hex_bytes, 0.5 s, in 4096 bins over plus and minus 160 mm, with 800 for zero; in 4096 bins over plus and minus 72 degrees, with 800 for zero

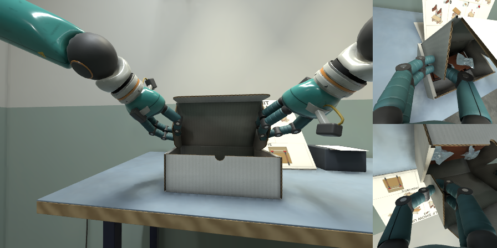R 196 17 363, -28 56 78, -95 -24 -17, 0, tips 0 -7 144, 12 7 147, -12 8 146. L -33 18 401, 51 56 65, 85 -23 -48, 0, tips 0 9 146, 12 -7 145, -12 -8 146. Base. Camera 152, 0 -1 100, 100 0 0

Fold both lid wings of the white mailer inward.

8468057FD8027DD7E2FFF8008008008008008008007EE7F67B67F58067FA81D819FFF8007F07FD800800800800800800800800800
